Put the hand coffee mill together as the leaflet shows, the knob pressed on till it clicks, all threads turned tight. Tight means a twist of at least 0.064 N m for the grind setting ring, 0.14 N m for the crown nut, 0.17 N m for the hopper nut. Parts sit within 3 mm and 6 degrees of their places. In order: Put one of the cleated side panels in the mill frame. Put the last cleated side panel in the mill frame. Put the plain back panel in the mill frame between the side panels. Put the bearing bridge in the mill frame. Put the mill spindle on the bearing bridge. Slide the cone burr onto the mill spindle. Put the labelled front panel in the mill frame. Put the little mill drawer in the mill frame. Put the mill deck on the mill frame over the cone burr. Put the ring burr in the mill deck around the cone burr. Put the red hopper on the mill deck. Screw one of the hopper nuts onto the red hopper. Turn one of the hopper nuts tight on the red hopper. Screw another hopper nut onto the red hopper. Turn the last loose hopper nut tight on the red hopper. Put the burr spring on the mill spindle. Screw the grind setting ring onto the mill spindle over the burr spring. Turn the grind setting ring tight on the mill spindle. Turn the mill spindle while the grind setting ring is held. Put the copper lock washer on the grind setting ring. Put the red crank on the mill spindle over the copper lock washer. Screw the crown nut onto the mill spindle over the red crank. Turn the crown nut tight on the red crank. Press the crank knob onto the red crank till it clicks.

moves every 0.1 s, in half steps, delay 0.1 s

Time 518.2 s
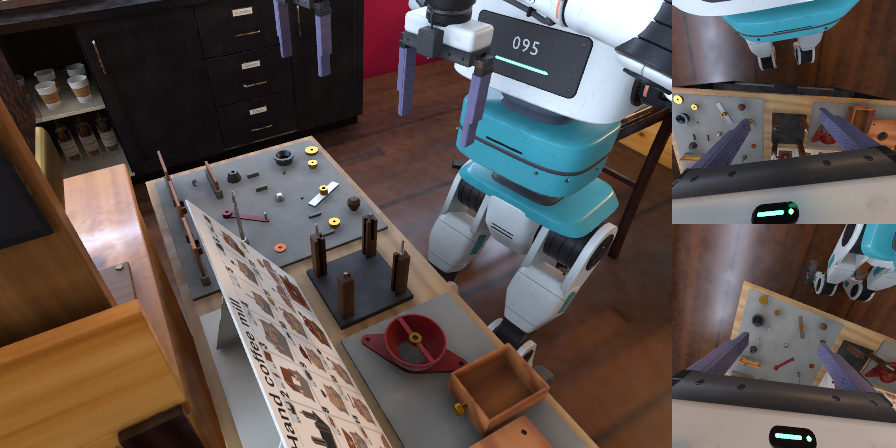C542 R480594485500600500562500421128e512541551 L538596418500600500562500421128e578539355

hold
R500494500 L500494500
R500480500e500480500 L500480500e500482500
R500466500e500464500 L500464500e500464500
R500458500e500458500 L500458500e500456500
R500460500e500460500 L500460500e500460500
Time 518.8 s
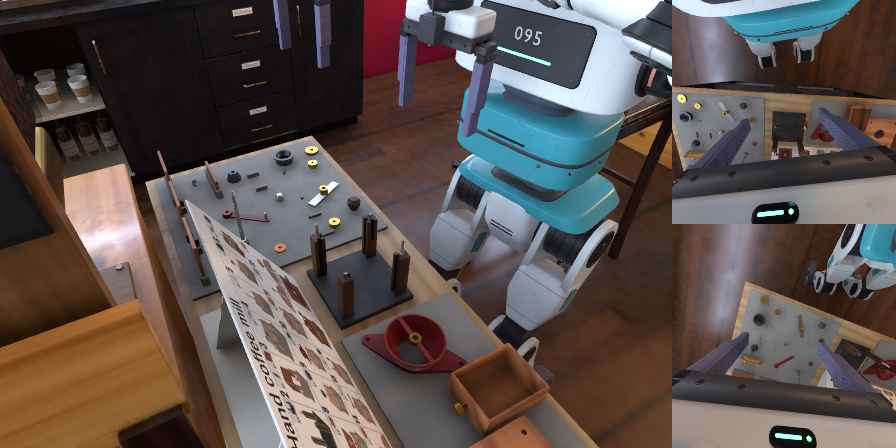C542 R480589485500600500562500421128e513537551 L538590418500600500562500421128e578535355

R500468500e499466502 L500470500e498466499
L500486500
R500498500
hold
hold
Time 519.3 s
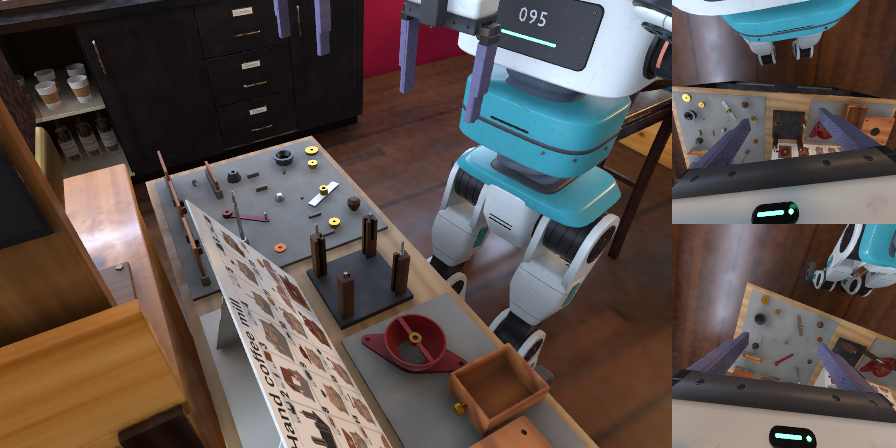C542 R480584485500600500562500421128e512530551 L538585418500600500562500421128e578528355

hold
hold
B500500503
B500500509
B500500516
B500500523
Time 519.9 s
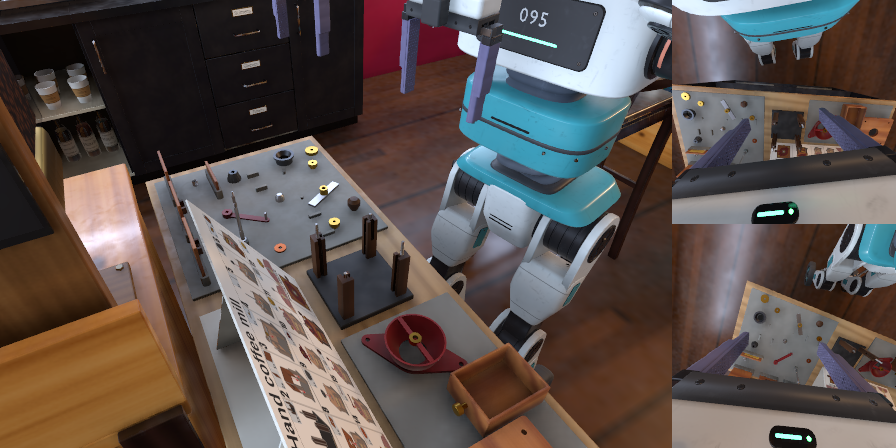C542 R480583483500600500563500423128e511530550 L539585417500600500563500423128e579528355

R499500497 B500500530
B500500536
B500500542
B500500548
B500500554
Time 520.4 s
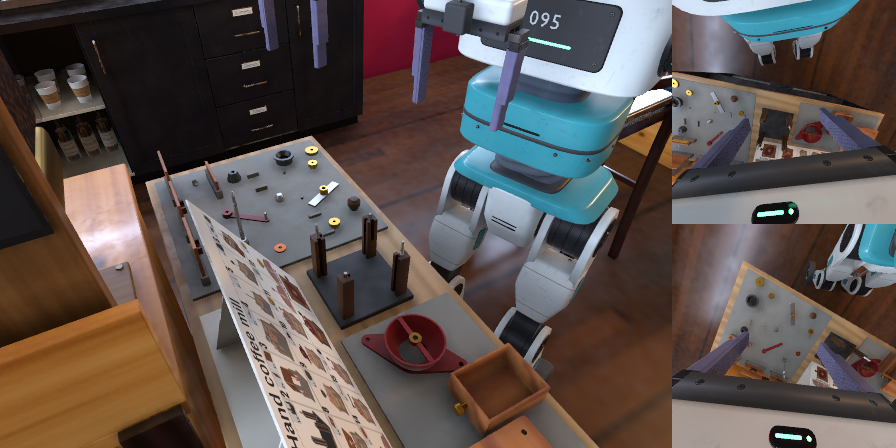C542 R477583465500600500573500432128e500530538 L545585408500600500573500432128e592528352

L501500498 B500500559
R501500499 B500500564
B500500568
B500500571
B500500575
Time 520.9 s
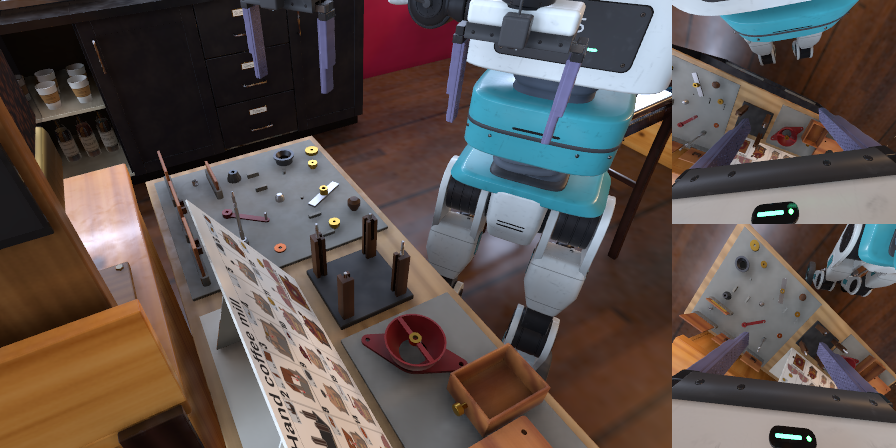C542 R479583434500600500588500452128e484530511 L558585395500600500588500452128e617528352

B500500578
B500500579
B500500581
B500500582
B500500582
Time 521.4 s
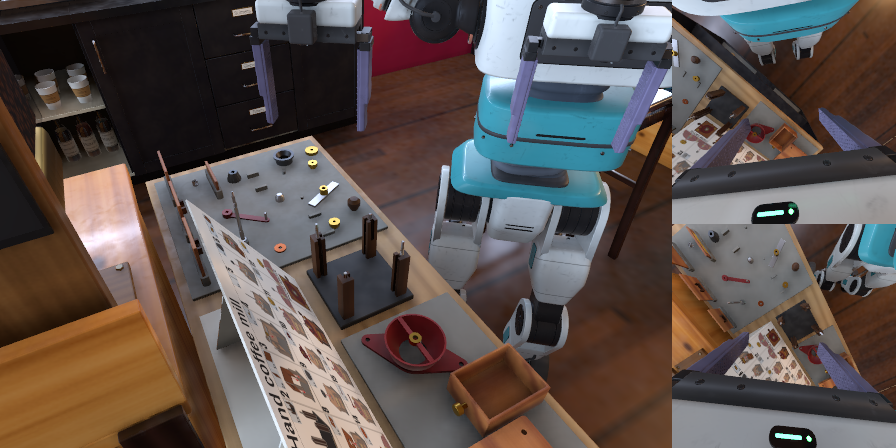C542 R491583398500600501598500480128e473529473 L579585384500600500598500480128e647528361

B500500582
B500500581
B500500580
B500500578
B500500575
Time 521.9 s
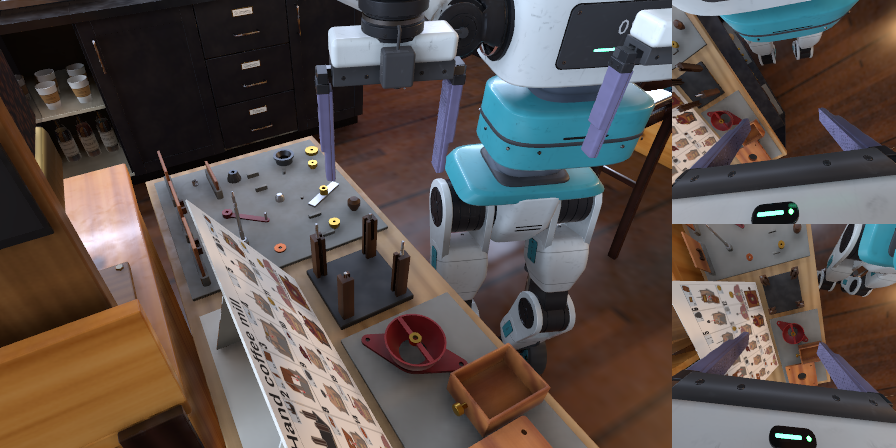C542 R515583365500600501599500512128e474529431 L602585380500600500599500512128e675528379

B500500572
B500500568
B500500564
B500500560
B500500555
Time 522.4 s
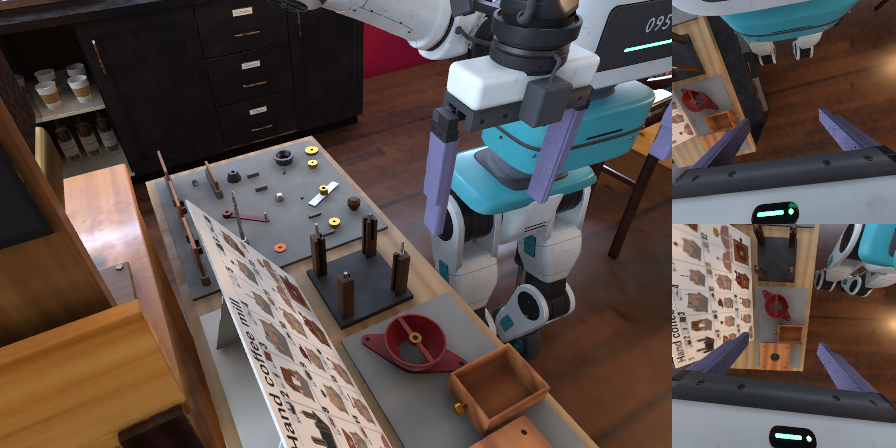C542 R542583345500600500593500538128e486529397 L623585382500600500593500538128e693528401

B500500549
B500500543
B500500537
R498500499 B500500530
B500500524
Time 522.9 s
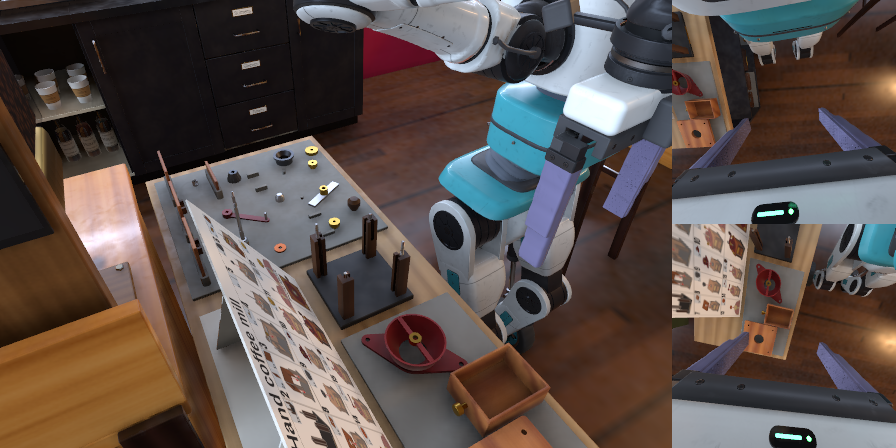C542 R562583336500600500585500553128e499529377 L635585386500600500585500553128e701528418

B500500517
R497500501 L498500499 B500500510
B498500504
B489500501
B474500500
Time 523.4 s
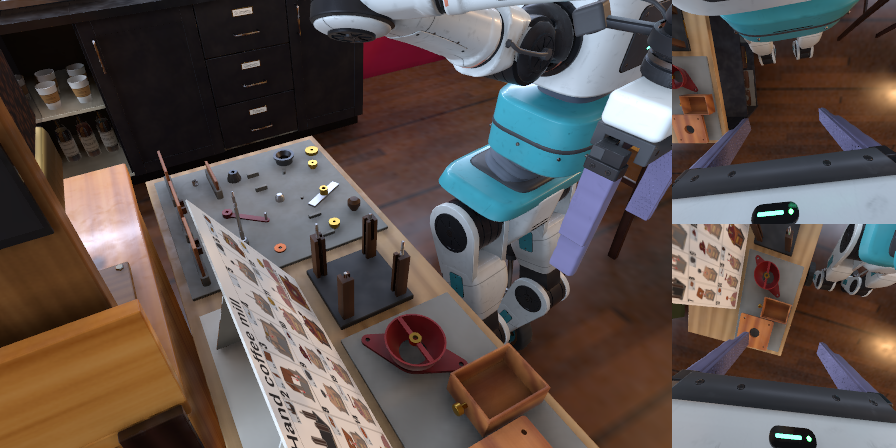C542 R567584335500600500582500557128e503530371 L638585388500600500582500557128e703528424

B462500499
B457500499
B462500500
B476500500
hold
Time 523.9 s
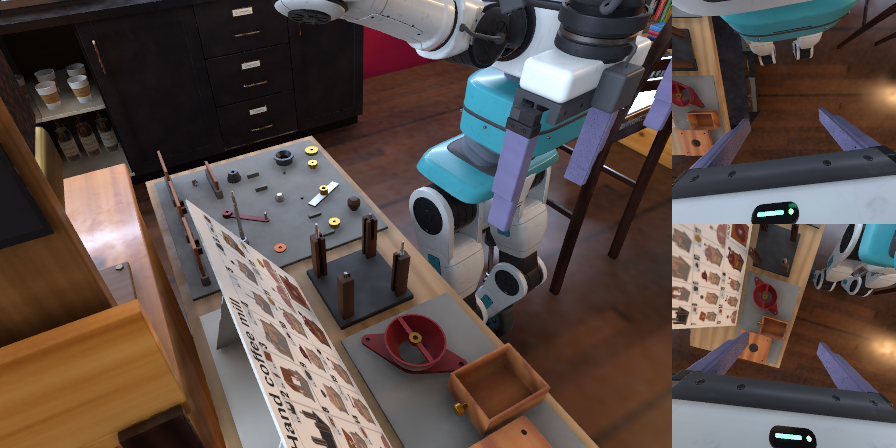C542 R555583352500600500582500557128e492530387 L626585405500600500583500556128e692528439

B501500495
B502500487
B501500478
B500500470
L498500499 B500500463
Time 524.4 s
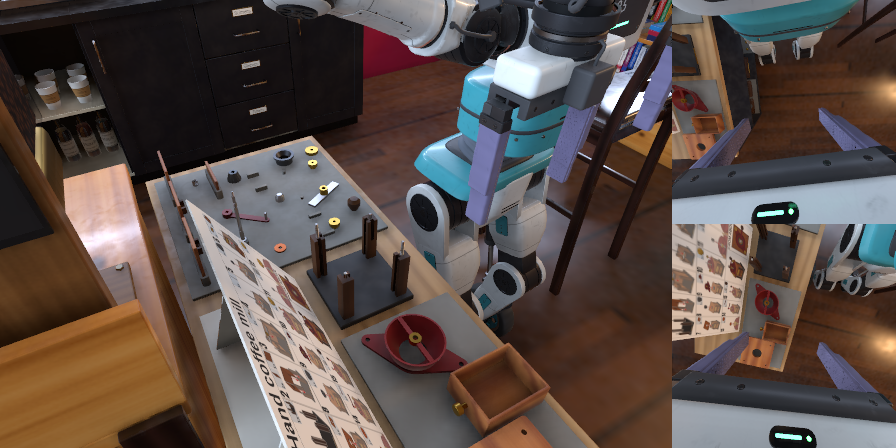C542 R549583354500600500585500552128e488530392 L623585403500600500585500552128e690528437

B500500456
R497500501 B499500450
B499500444
B500500438
B500500433
